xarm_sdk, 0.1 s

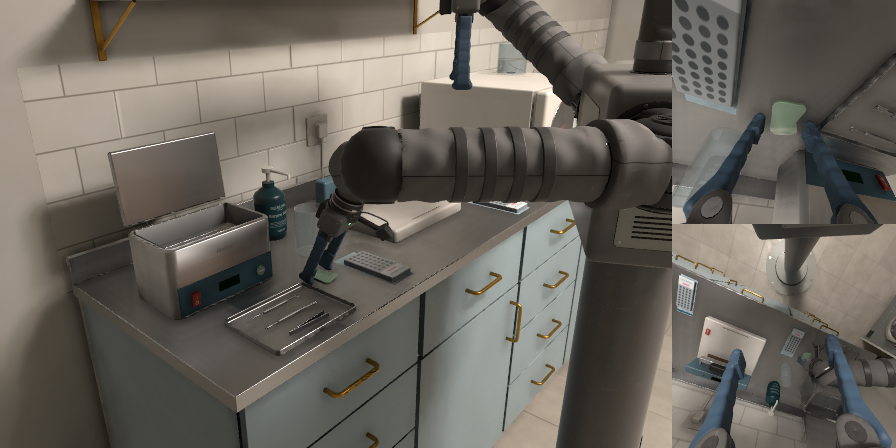R 327 -94 1279, 0 0 -100, -12 99 0, 124. L 591 17 899, 41 -10 -91, 22 97 0, 59. Camera 252 1011 1410, 27 -89 -37, -96 -28 -2
right.set_servo_cartesian([327.0, -94.1, 1278.6, 179.8, 0.0, -172.8])
right.set_gripper_position(850)
left.set_servo_cartesian([591.3, 16.8, 899.4, -179.9, 24.9, 167.1])
left.set_gripper_position(405)

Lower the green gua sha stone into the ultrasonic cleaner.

left.set_servo_cartesian([591.3, 17.0, 899.4, -179.9, 24.9, 167.2])
left.set_gripper_position(131)
